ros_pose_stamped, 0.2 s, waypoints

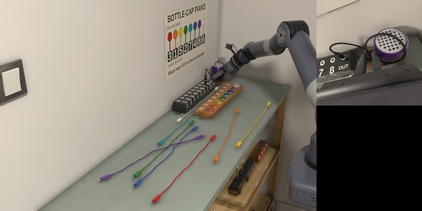R 645 -449 869, 76 -1 -65, -1 -100 1, 17. Base. Camera 30 1211 1467, 46 -80 -40, -87 -49 -2
pose: {position: {x: 0.6455, y: -0.4487, z: 0.8694}, orientation: {x: 0.909, y: -0.004, z: 0.417, w: 0.006}}
gripper: {position: 0.0167}
base: {forward: 0.0000, left: 0.0000, turn_left: 0.000}

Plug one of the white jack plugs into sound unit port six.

pose: {position: {x: 0.5872, y: -0.4470, z: 0.9394}, orientation: {x: 0.913, y: 0.044, z: 0.405, w: -0.005}}
gripper: {position: 0.0207}
base: {forward: 0.0002, left: 0.0004, turn_left: 0.000}
